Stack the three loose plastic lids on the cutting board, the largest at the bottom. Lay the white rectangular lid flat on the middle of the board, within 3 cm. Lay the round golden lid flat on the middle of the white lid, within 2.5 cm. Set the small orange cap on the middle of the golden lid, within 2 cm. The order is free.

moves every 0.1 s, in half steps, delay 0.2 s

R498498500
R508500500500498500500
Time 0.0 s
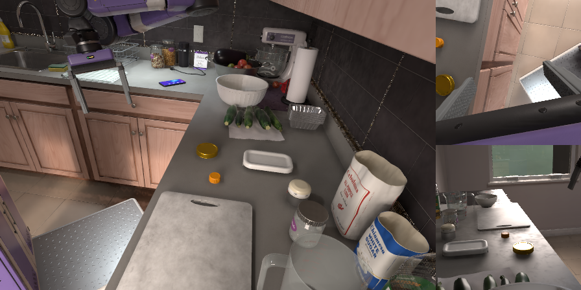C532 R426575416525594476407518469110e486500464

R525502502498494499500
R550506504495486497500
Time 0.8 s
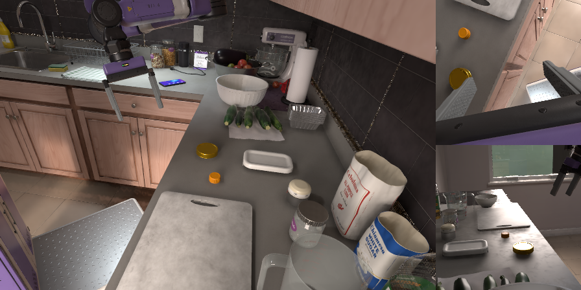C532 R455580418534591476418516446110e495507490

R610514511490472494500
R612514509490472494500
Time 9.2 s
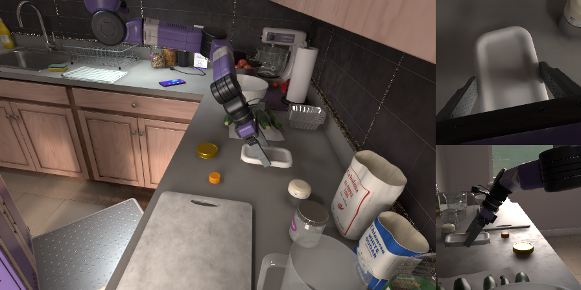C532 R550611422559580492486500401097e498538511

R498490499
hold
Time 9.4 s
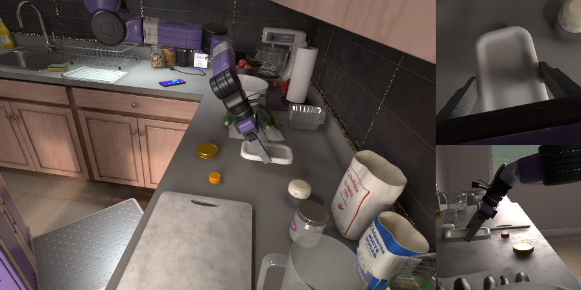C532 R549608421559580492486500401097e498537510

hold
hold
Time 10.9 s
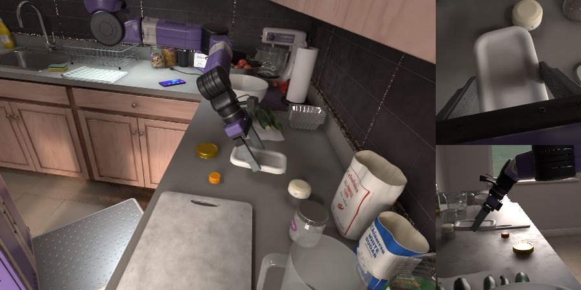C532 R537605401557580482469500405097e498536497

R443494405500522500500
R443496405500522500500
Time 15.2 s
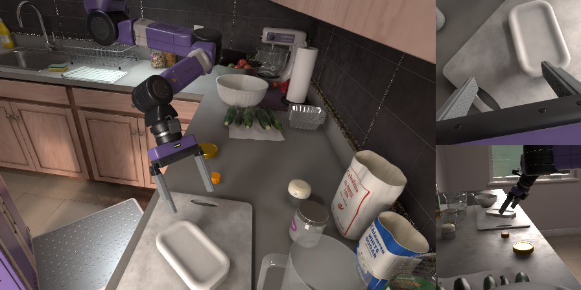C532 R493606365541581457427500432105e495537473

R501494609502500501500
R503494609
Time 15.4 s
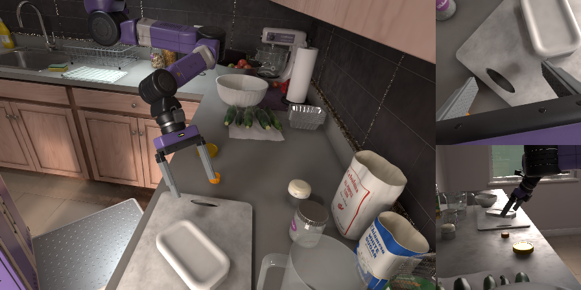C532 R493606376540581457427500432105e497536484

R503496609502500501500e504482604
R501496609
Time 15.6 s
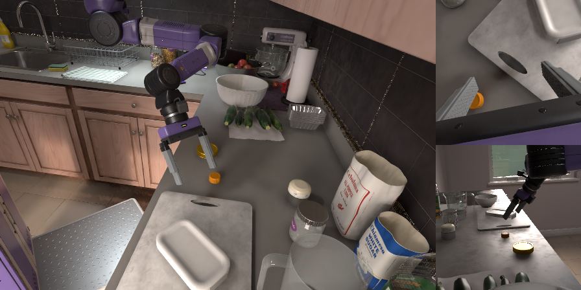C532 R494605388540581457427500432105e498535495

R501498609503500503500
R503500609
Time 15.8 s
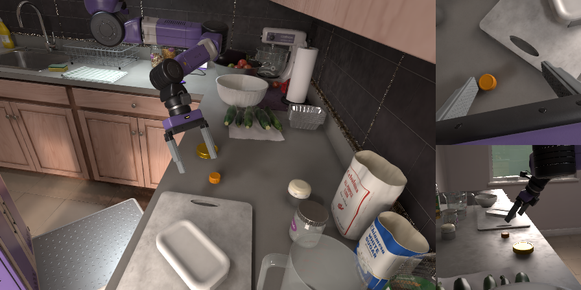C532 R494605400540581458427500432105e498534507

R503502609502502501500e473484614
R503504609e464482610
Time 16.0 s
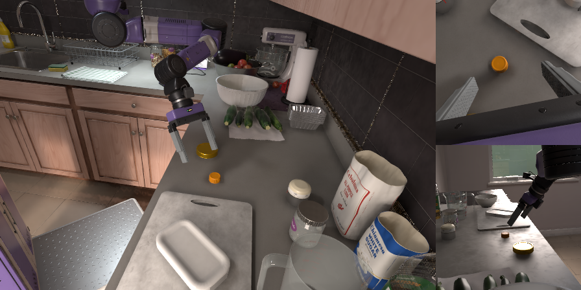C532 R495605412539582458427500432105e496533519

R502508605e457484608
R499512593
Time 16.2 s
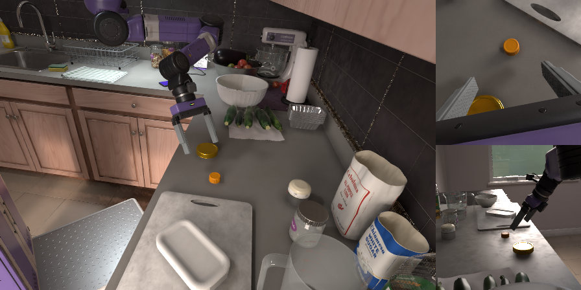C532 R495606424538582458426500432105e493531532

R501512576500500502500
R501512551
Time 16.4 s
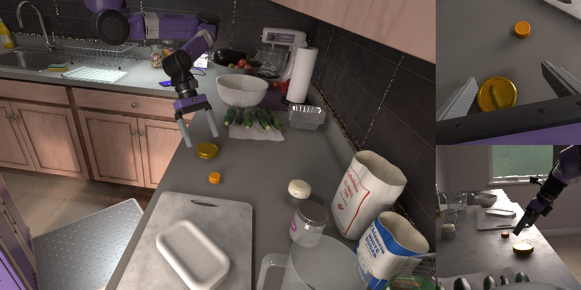C532 R495607435538582458426500433105e488530543

R500506531
R500502515
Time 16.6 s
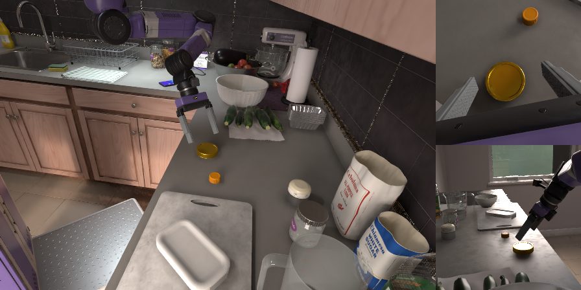C532 R496609441538583458426500433105e484530550

hold
hold
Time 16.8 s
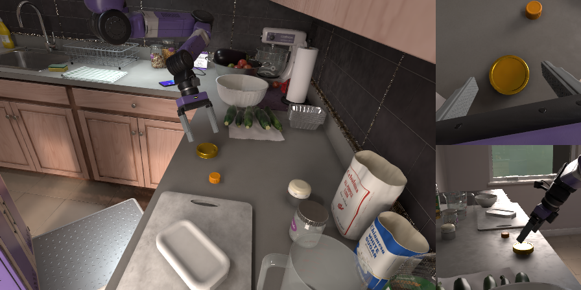C532 R496609443538583458426500433105e483530552

hold
hold
hold
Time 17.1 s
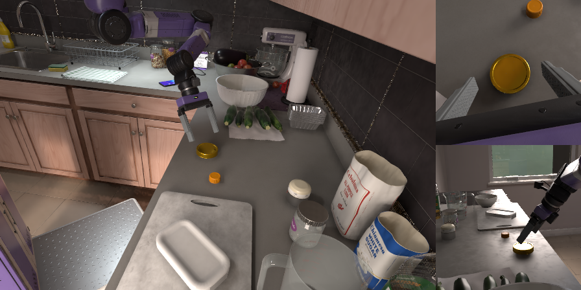C532 R496610443538583459426500432105e483530552

hold
R500498498
hold
R500498498
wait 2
R501506498
R505518495
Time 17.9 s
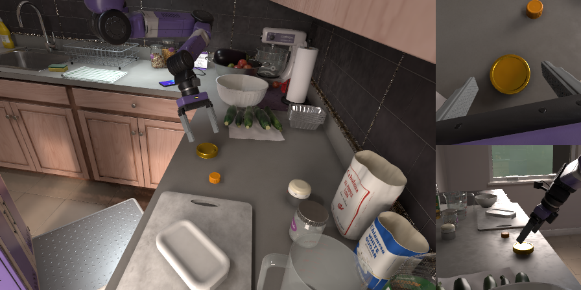C532 R496610443538583459426500432105e483530552

R508532490
R511542487e510532481
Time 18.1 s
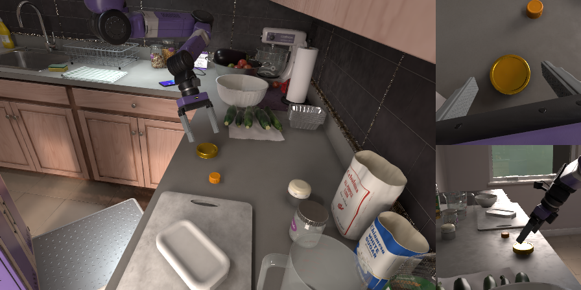C532 R496611442538583459426500433105e483532551

R509538487
R508530490
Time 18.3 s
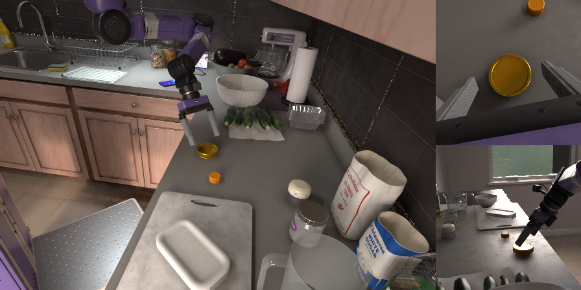C532 R497615441537583459426500433105e484536550

R505520495
R503512497
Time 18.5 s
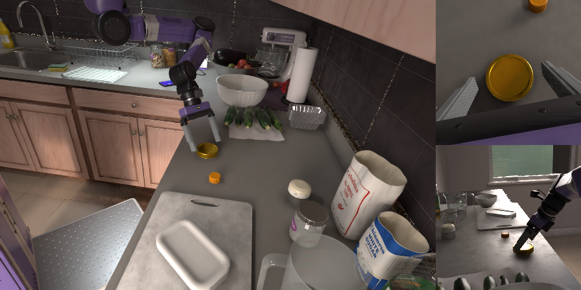C532 R499619440537583459426500432105e485539548

hold
hold
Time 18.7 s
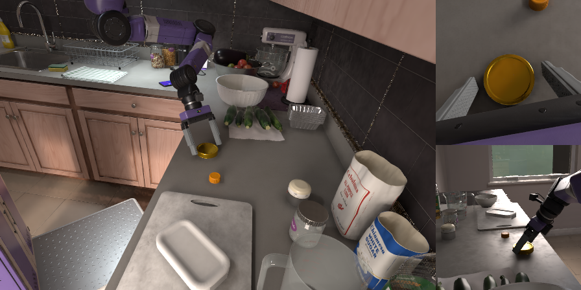C532 R499622439537583459426500433105e485540548

R500498500502500500469
hold
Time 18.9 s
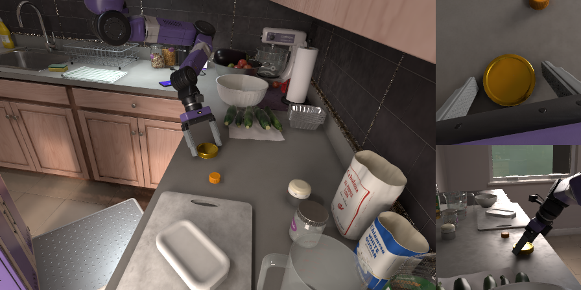C532 R499622439537583458426500433105e485540548

hold
hold
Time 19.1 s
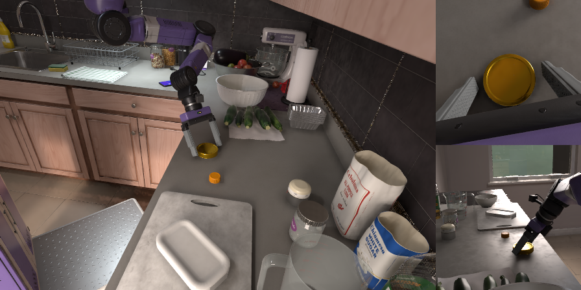C532 R499622439538583459426500433089e485540547

R498496499
R498488499
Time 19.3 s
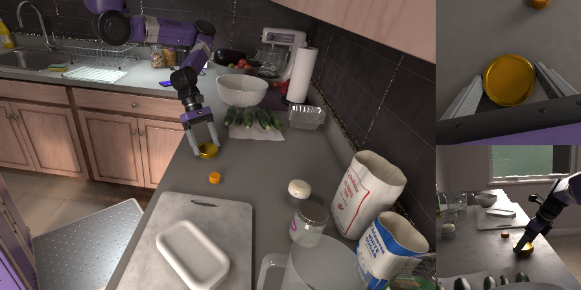C532 R499622439538583459426500433084e485540547

R500476498
R499458496
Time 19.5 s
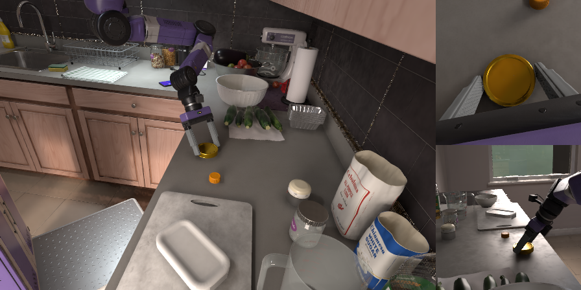C532 R499621439538583459426500433084e485540547

R498444490e507454494
R499450488
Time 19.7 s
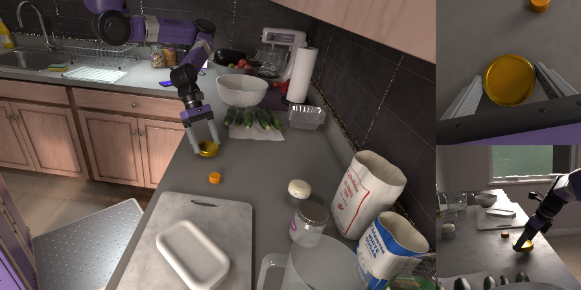C532 R499617439538583459426500432084e485537547

R499466488
R498482492
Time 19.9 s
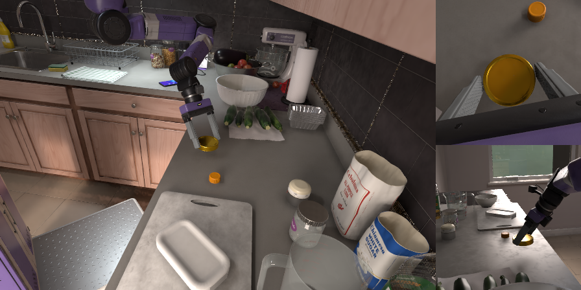C532 R499611437538583459426500433084e486532546

hold
hold
